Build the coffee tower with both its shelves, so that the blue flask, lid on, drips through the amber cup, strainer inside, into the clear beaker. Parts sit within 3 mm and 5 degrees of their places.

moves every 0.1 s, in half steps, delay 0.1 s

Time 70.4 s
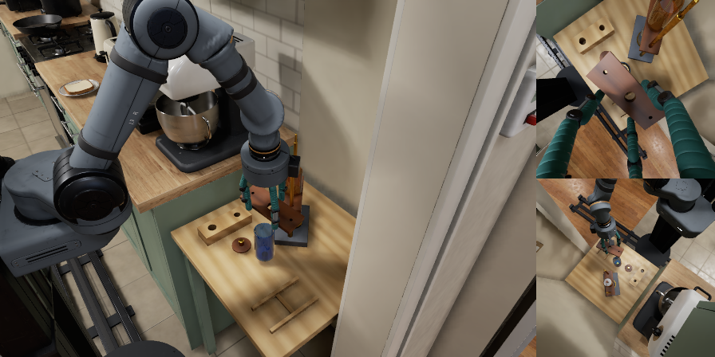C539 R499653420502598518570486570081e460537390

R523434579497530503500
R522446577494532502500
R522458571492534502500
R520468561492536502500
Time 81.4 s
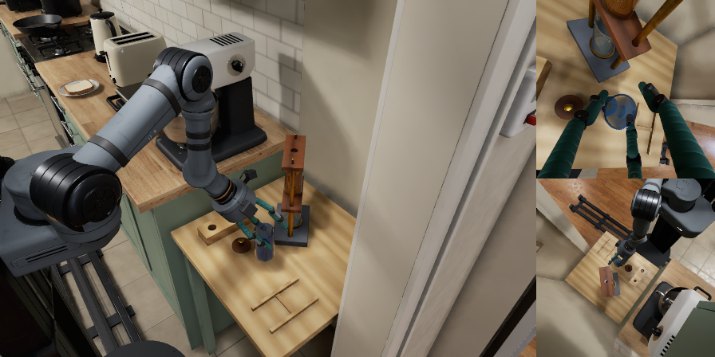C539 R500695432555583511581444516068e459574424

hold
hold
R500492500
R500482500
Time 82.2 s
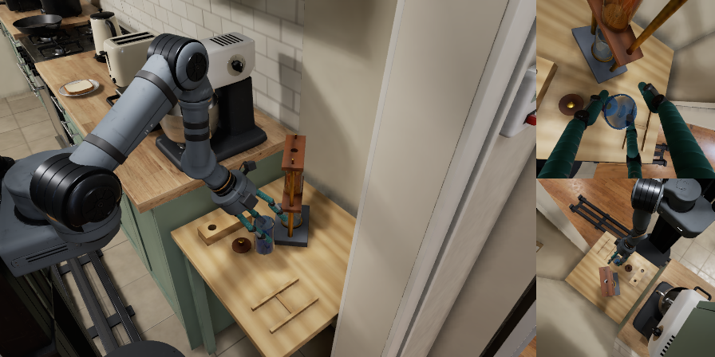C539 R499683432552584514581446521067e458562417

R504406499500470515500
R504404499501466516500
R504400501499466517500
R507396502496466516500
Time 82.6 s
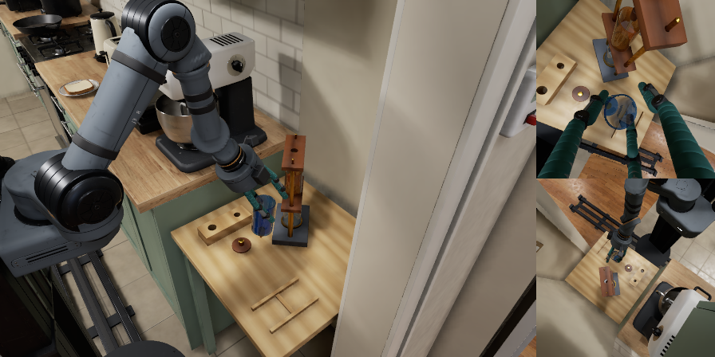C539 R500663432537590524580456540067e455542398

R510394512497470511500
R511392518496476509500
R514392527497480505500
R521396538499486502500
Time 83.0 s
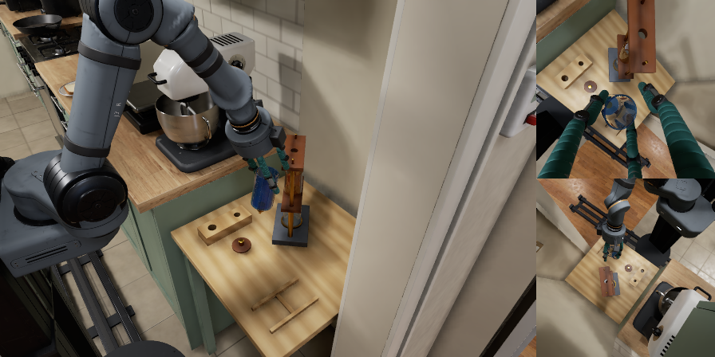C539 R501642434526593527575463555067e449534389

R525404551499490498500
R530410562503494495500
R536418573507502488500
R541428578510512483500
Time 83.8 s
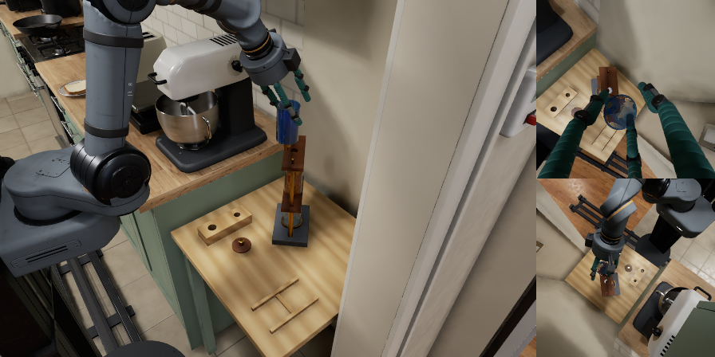C539 R517613463544585529572447545067e447531401

R523520535
R512520521
R505512511499500498500
hold
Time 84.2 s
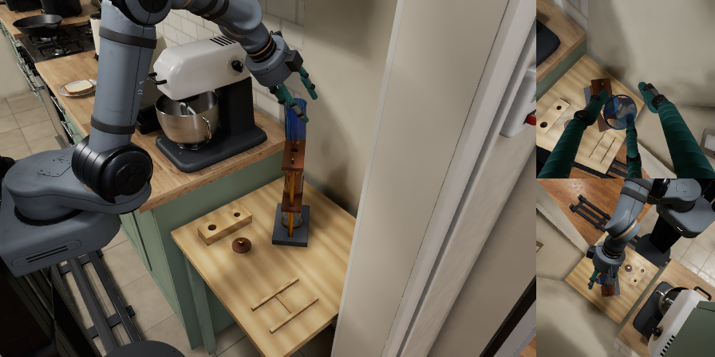C539 R521617469548583529571444542067e449533406

hold
hold
hold
hold
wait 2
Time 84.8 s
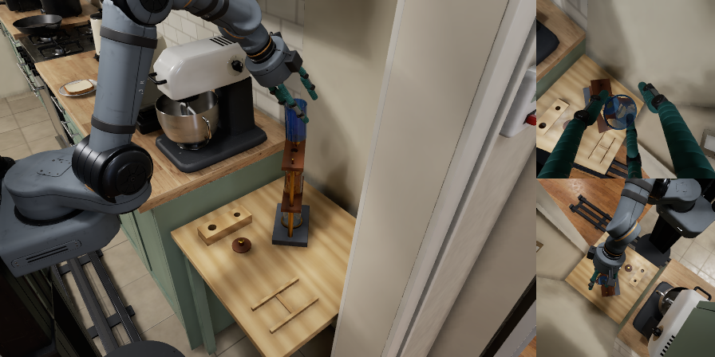C539 R521617469549583528571444542067e450533406

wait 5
R501504498499500502500
R501508498498500507500
R502510499496500509500
R501510502496500507500
R498512501
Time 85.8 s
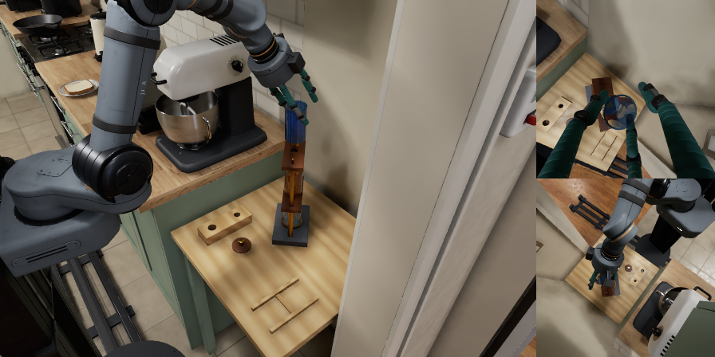C539 R521619468544586526574448543067e452534408

R500510500
R499510498
R499510498501500502500
R498510499
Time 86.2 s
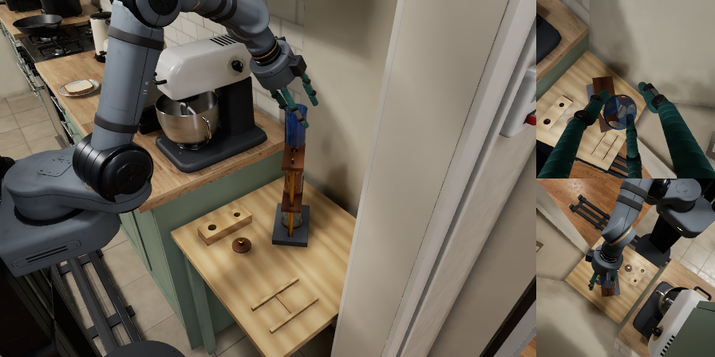C539 R521621469544586526574449544067e452535409

R500510500
R498512501
R498512501
R500510500
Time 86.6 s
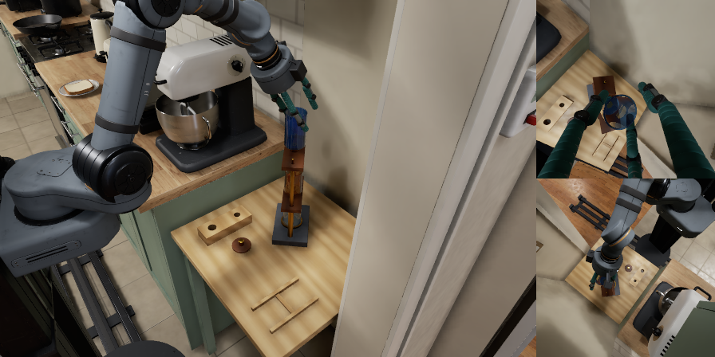C539 R521624469543586526574450544067e453536410

R500508500
R499510498
R499510498
R500510500
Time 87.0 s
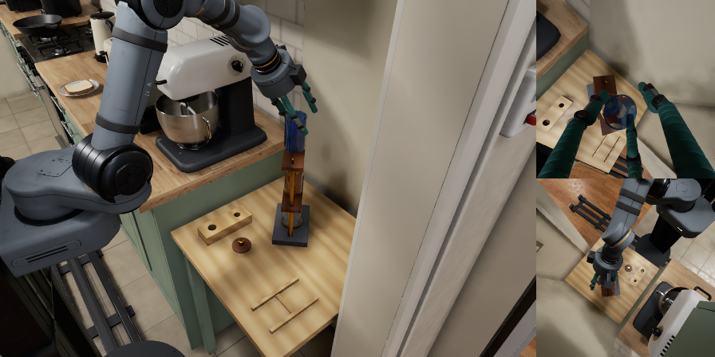C539 R521627469543586526574449544067e454536410

R498510501
R498510501
hold
R500500500
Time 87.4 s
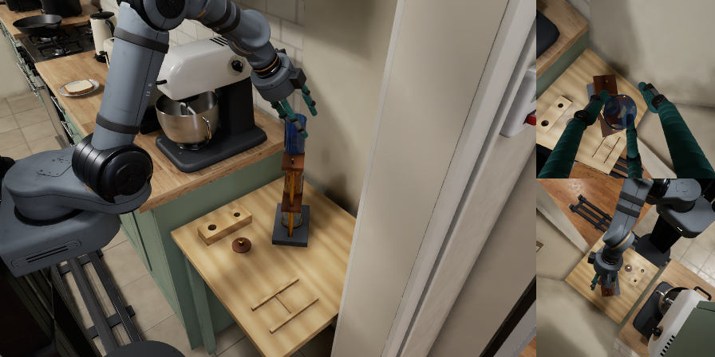C539 R521628469544586526574449544067e454536411

hold
hold
hold
hold
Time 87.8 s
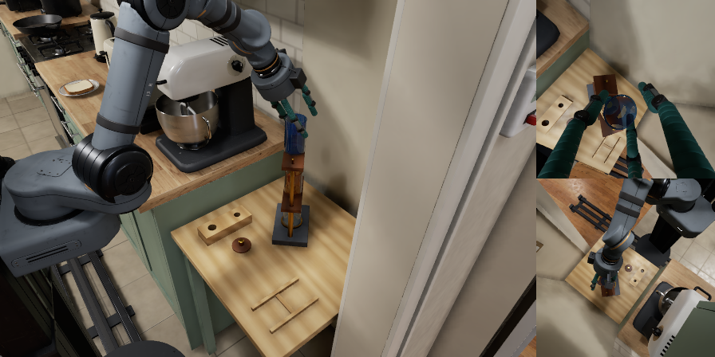C539 R521628469543586526574450544067e454536411

hold
hold
hold
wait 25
R500500500500500500513
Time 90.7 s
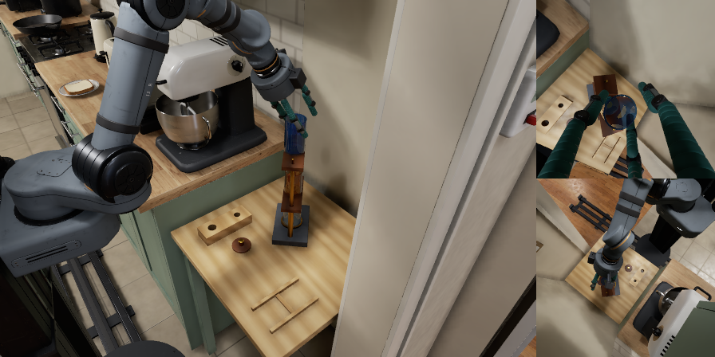C539 R521628469543586526574450544067e454536411

hold
hold
hold
R499498498
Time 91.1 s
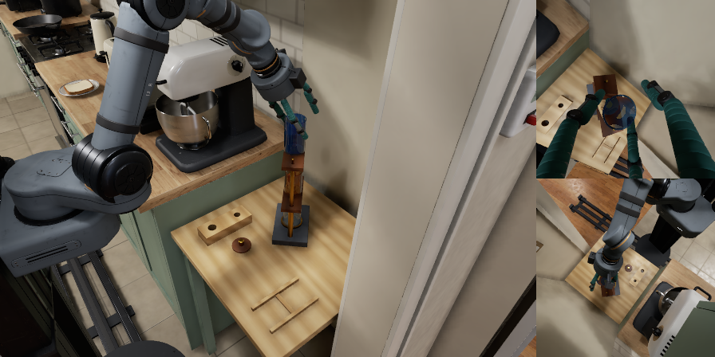C539 R521628469543586526574450544080e454536411

R494488495
R487476491
R482466488
R480460487
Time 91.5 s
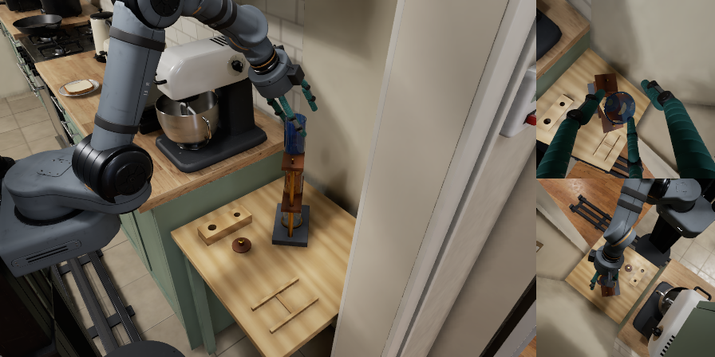C539 R519623467543586526574449544080e451534408

R478458488
R480462489
R488478493
hold
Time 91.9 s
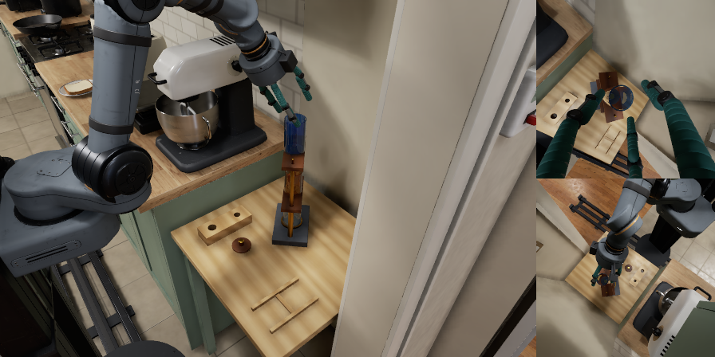C539 R515616465543586526574449544080e447532403

R501500502
hold
R498496499500500500460
R483482490501498498460
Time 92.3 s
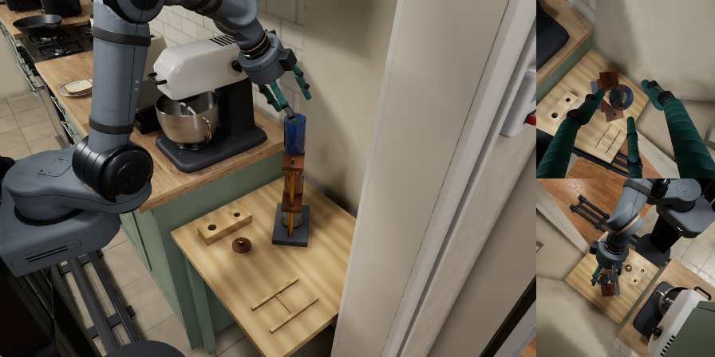C539 R515615465543586526574449544080e447531403

R465472481503496497460
R450484471502492499460
R441510467496488501466
R436542466491484505500
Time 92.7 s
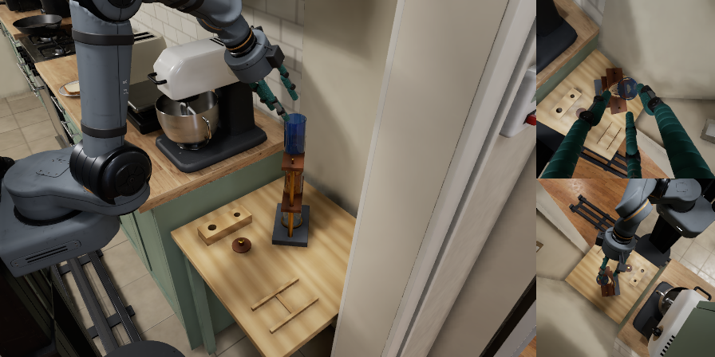C539 R505613459543585529571448548049e439529395

R434566465490480507500
R436582466489474505500
R443588467491470505500
R451596468493468504500
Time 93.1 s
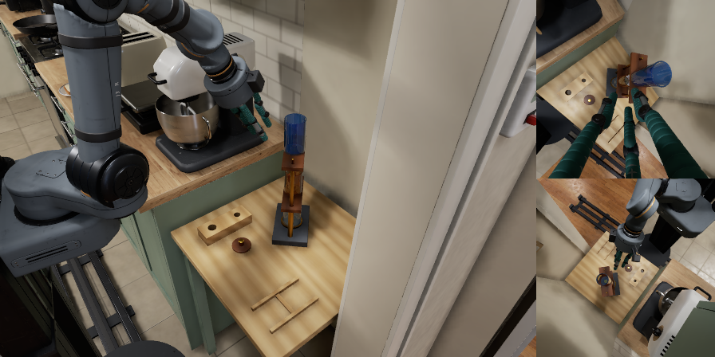C539 R491629452535589530562454564033e438528392

R461602472495468504500
R468604476499470502500e536532523
R469606478502474501500e539552520
R471608477504476501500
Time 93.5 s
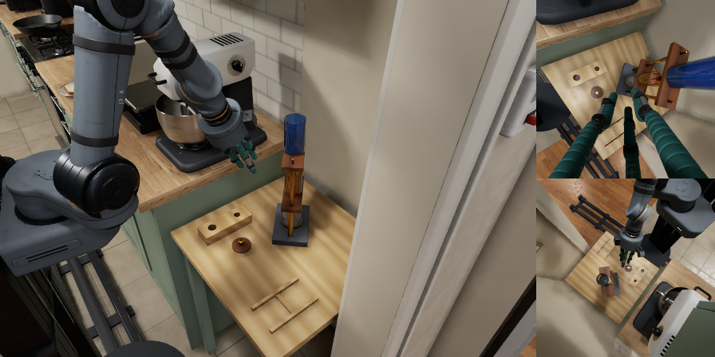C539 R484651447527590535547456577033e445535396

R470608482507478502500
R479610485507480502500
R485612484509482502500
R484608482510484499500
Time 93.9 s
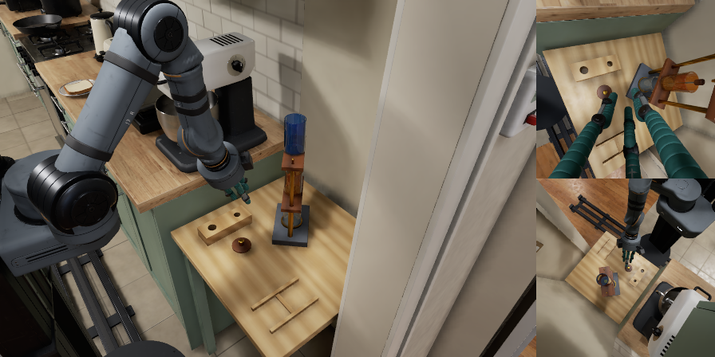C539 R479675443519588543535453581033e457552404

R487604485510488497500
R491596492507490496500
R493586498507492496500
R496566501508494498500
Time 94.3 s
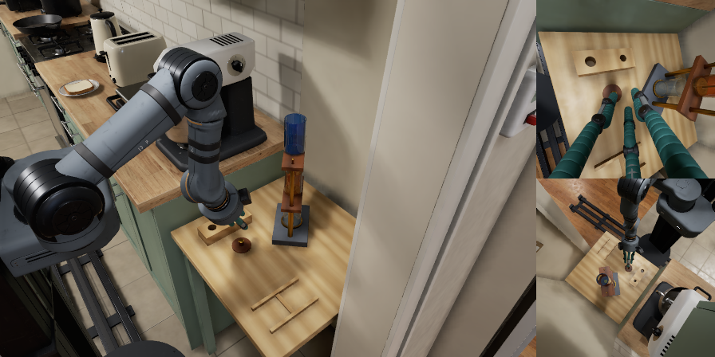C539 R476696441518585550528447580033e466574407

R496548501506494498500
R500526500
Re482508487
Re480498487
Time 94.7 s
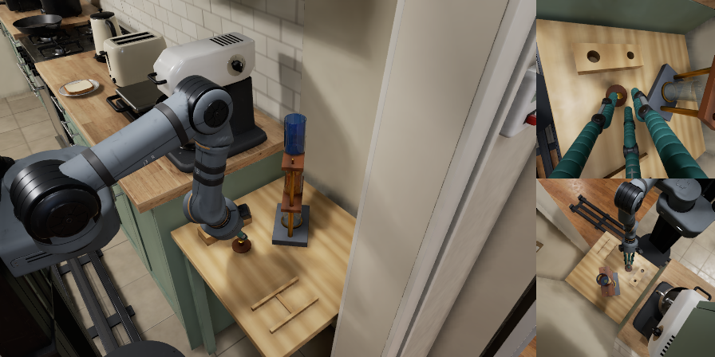C539 R476702441517583553525445579033e468582406

hold
R500500500
R501504502
R500520508
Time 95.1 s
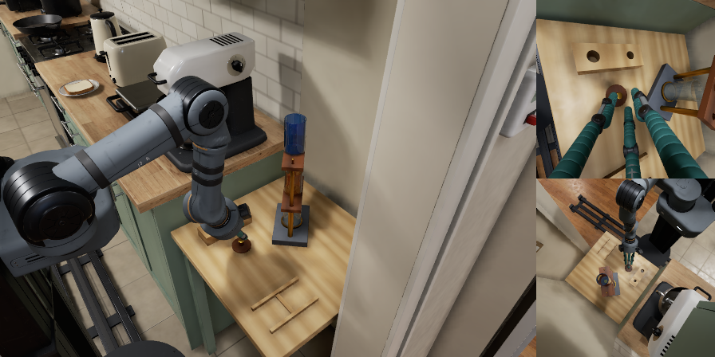C539 R476702441517583553525445579033e467582406

R501538516498500499500
R503544518
R504542515
R505532511
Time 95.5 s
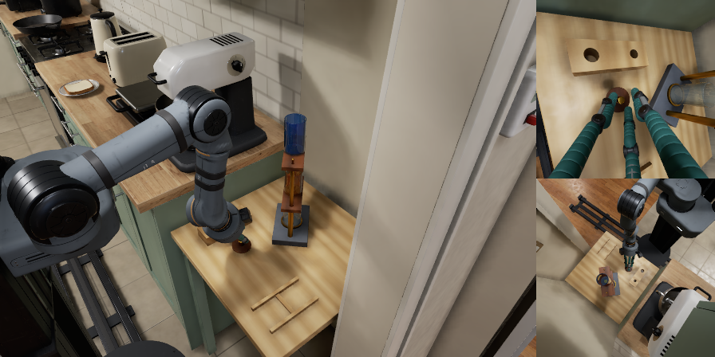C539 R476711445517584552525446580033e468590410

R502522508
Re496510499
R498504501
R500500500
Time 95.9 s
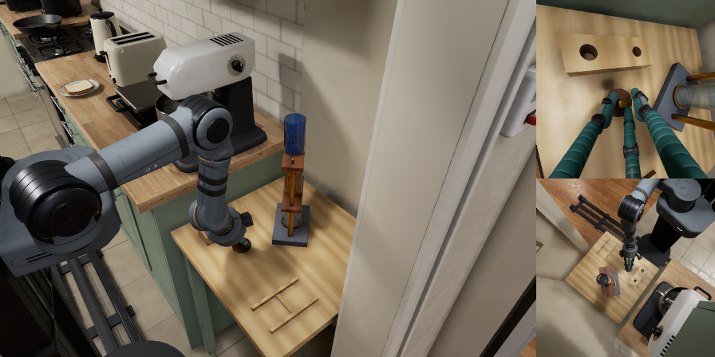C539 R476714446517584552525445580033e467593411

hold
R502500499500500500480
hold
R502502499
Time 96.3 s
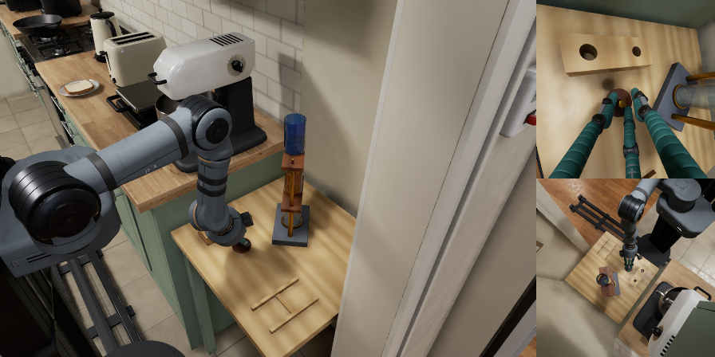C539 R477714446517584552525445580026e467593411

hold
hold
hold
hold
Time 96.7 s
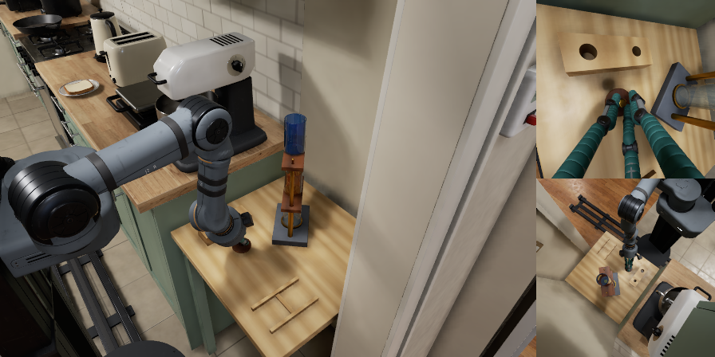C539 R477714446517584552525445580020e467594411

R500494500
R500484500
R502464501501502498500
R502444501505504494500
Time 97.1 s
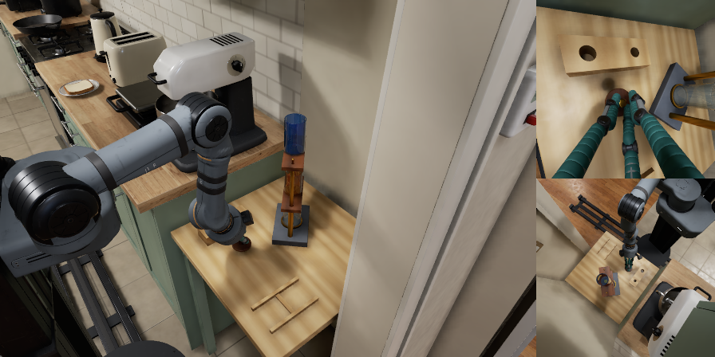C539 R477710446518583552525445580020e466590410

R505426503508508491500
R509414504512510490500
R516402504515512487500
R519396507517514487500
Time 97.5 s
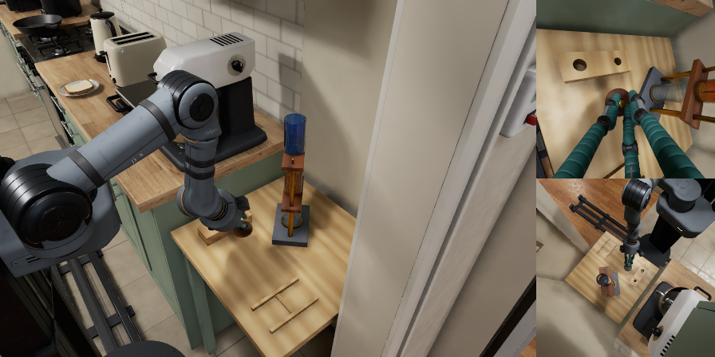C539 R479692446528577556526437573020e460576406

R521394507518514489500
R521396507514514492500
R523394508510514493500
R522394510509514495500
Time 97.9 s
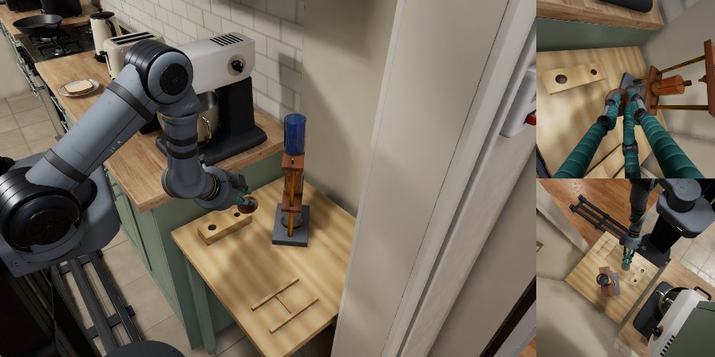C539 R483669447540569560528428564020e451559400

R524396512508512498500
R526396511504512499500
R526398511502512499500e447430453
R527400513502512499500
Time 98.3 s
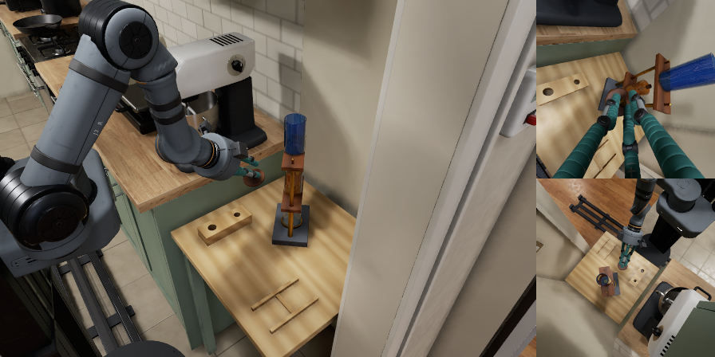C539 R489647450546567558534426559020e441542391

R529400515501510502500
R532408516497510505500
R530424516498508507500
R525440516497506505500
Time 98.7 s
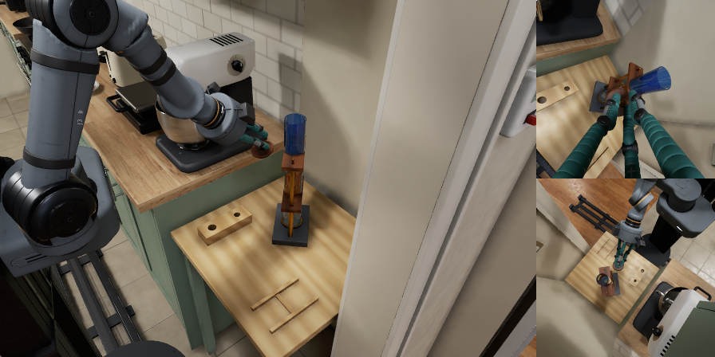C539 R495628453548569554540428557020e434533383

R522454512497506505500e473514487
R516462512497504505500e469528492
R510464512497502505500
R514466519497502503500
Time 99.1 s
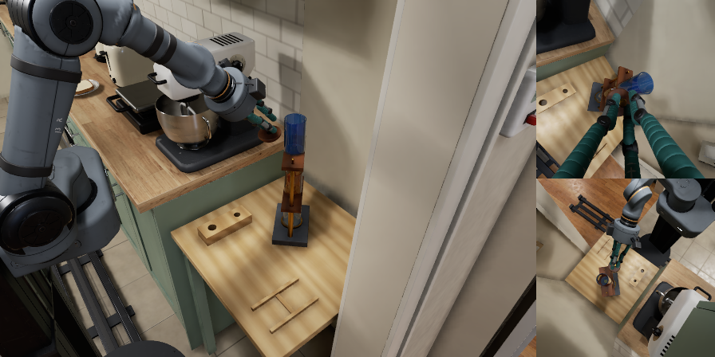C539 R499618455547573550544432558020e429536381

R526472519495502506500
R531466520494502508500
R535462519492504509500
R543468525490504509500
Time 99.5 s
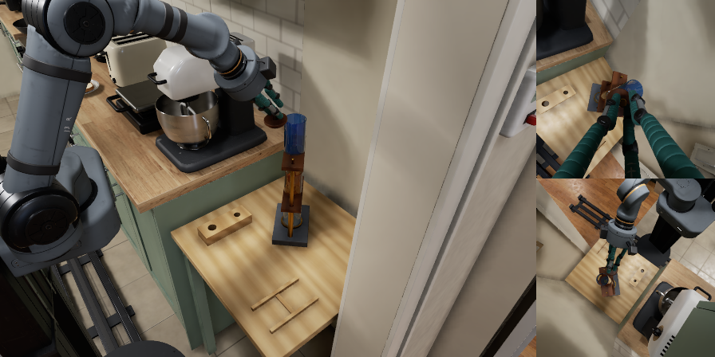C539 R505611459543578546550437560020e435537385

R547480532491504511500
R547500532492504509500
R541514526495504506500
R527518515
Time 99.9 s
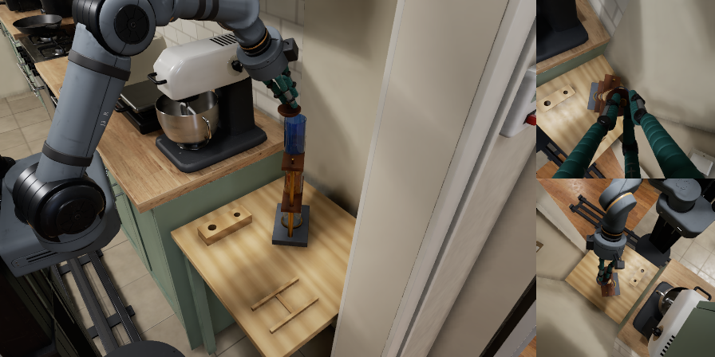C539 R514610465538583540555445562020e444540392

R517514508500502500500
R507508502
hold
hold
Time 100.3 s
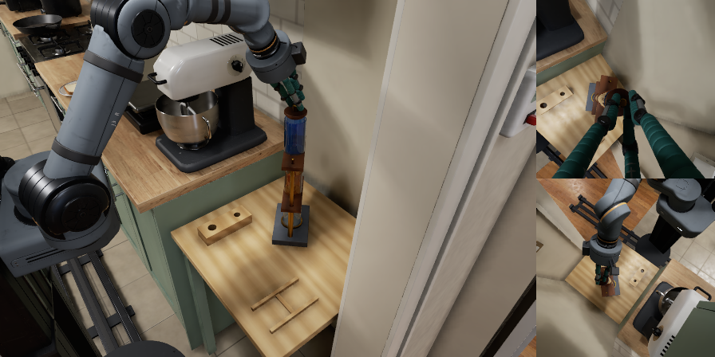C539 R517612467538584539556445562020e449542396

R498500501
hold
hold
hold
R500500500
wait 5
R500504500
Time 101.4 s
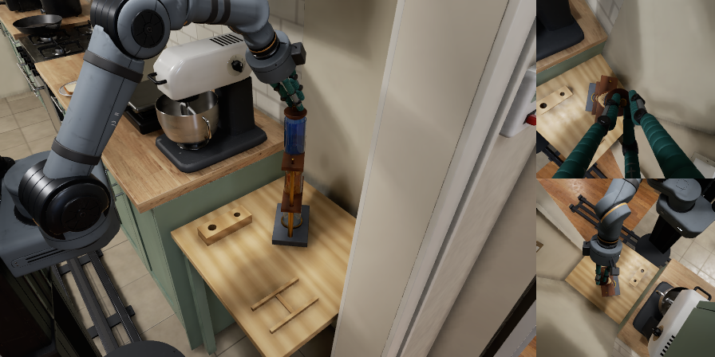C539 R517612467538584539556445562020e449542396

R502510499501500498500
R501512498
R499510498
R499510498
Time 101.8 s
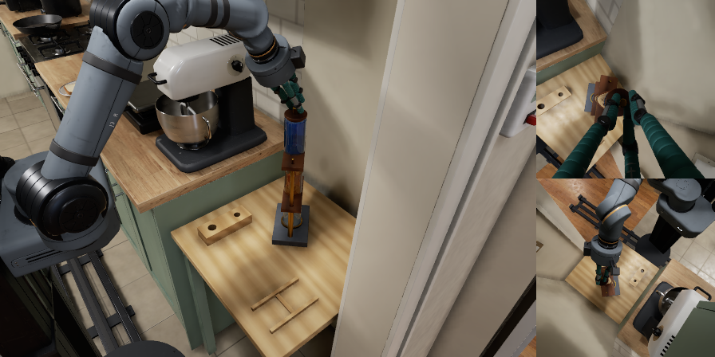C539 R517614467539583540556444562020e448543395

R500512500
R501512502
R500508500
R500504500
